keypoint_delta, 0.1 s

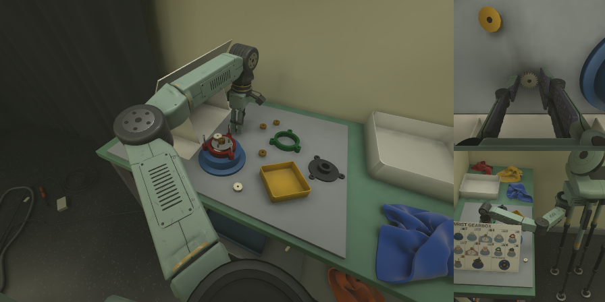R 48 424 569, 0 100 0, -44 0 -90, 35. Base. Head 18 45. Camera 459, 0 71 71, 100 0 0

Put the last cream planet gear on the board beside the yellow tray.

R500497500500499500500499500 B500500500 E500500
